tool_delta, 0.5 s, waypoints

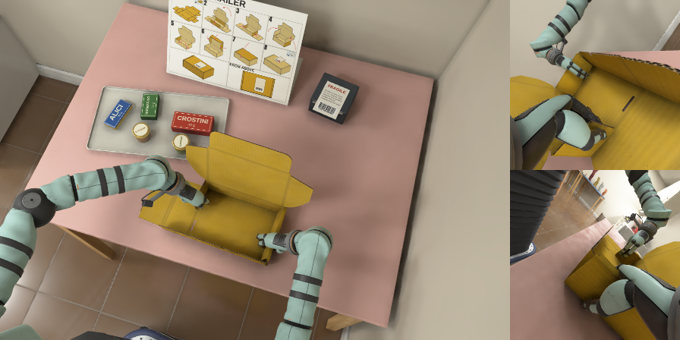R 46 1287 289, -4 100 2, -92 -4 38, 20, tips 13 32 105, 18 63 105, 4 67 105. L -167 1268 416, 5 99 13, -93 0 38, 0, tips 14 -32 103, 17 -41 104, 3 -42 104. Base. Camera 2080, 0 93 38, 100 0 0

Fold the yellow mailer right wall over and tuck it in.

R501499516498501500489t501507498i500503500m500506501 L499500502500500500500t506470483i499520488m502513492 B500500500
